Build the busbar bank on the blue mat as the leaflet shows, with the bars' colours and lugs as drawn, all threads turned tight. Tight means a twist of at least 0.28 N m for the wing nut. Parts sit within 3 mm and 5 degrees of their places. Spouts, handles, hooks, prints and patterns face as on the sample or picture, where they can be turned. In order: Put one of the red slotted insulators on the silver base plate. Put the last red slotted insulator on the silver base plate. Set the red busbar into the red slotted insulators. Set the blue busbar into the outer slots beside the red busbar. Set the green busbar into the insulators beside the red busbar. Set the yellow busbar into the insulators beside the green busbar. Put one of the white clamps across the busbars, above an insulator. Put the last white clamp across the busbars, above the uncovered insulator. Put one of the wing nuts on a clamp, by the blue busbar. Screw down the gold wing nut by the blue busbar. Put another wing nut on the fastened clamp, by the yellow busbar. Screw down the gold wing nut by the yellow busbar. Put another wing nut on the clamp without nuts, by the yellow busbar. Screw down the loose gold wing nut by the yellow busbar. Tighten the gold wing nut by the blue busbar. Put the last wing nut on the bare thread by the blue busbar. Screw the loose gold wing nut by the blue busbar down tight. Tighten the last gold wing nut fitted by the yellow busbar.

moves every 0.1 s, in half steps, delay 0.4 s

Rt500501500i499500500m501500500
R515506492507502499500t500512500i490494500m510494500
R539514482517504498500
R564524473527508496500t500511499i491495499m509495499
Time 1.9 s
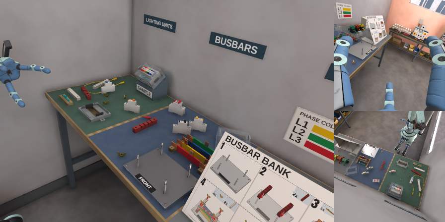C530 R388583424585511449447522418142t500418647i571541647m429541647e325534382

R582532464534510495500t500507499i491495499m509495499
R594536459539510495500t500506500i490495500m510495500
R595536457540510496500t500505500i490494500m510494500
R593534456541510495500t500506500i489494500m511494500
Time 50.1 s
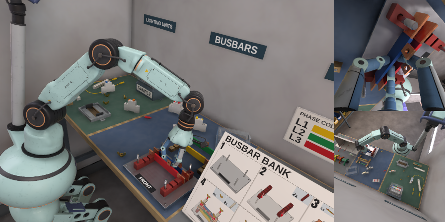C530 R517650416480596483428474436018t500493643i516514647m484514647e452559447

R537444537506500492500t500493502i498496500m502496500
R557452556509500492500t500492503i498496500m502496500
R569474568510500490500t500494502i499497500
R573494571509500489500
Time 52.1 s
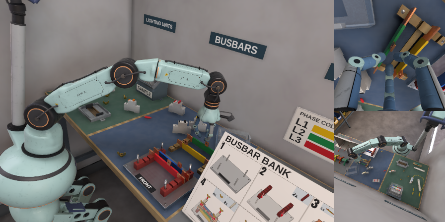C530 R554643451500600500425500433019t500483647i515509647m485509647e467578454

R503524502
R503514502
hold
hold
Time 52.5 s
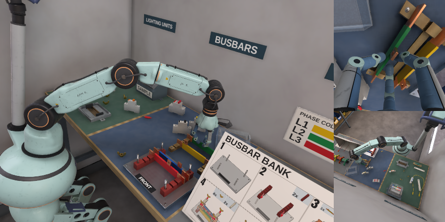C530 R553652452500600500425500433019t500483647i515509647m485509647e468579454

hold
Rt500511499
Rt500517493
Rt500517492
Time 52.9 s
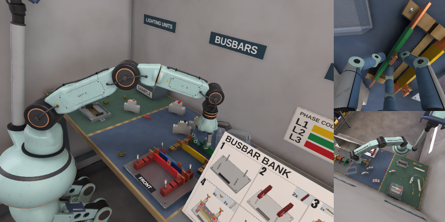C530 R554654452500600500425500433019t500483647i515509647m485509647e469580454

Rt500520488i500498500
Rt500519487i500495499m501495499
Rt500519487i500491498m501491498
Rt500519486i499487497m502487497
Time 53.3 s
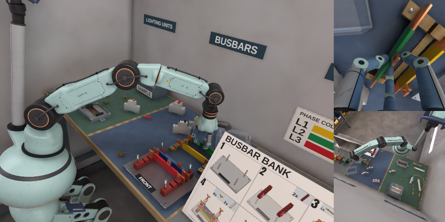C530 R554654452500600500425500433014t500491645i515511647m485511647e469580454

Ri497486495m504486495
Ri495485494m506485494
hold
hold
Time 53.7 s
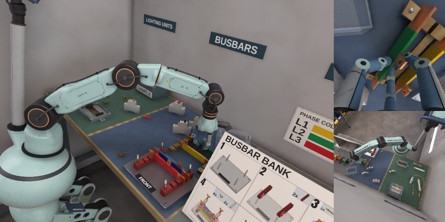C530 R554654452500600500425500433013t500497642i515514647m485514648e469580454

hold
hold
R500496500
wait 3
R500474500
R498448499
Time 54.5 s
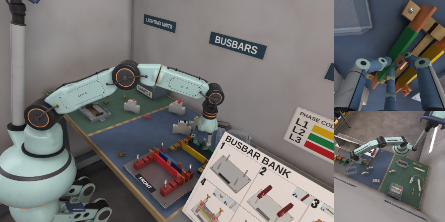C530 R554654452500600500425500433012t500497642i515513647m485513647e469580454

R495432496500492500500
R492426494501480498500
R484428485501456496500
R473436476501434496500
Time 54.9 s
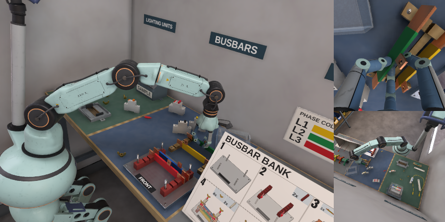C530 R554650452500600500425500433012t500497642i515513647m485513647e468580454

R467450468501424496500
R462466464499420494500
R457482458496418492500
R452492454495416491500
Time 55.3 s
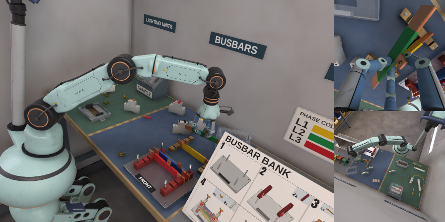C530 R551635449502600501444502417012t500497642i515513647m485513647e465574453

R452496454493418492500
R451496456493418492500
R451498456495418491500
R451498453493418489500
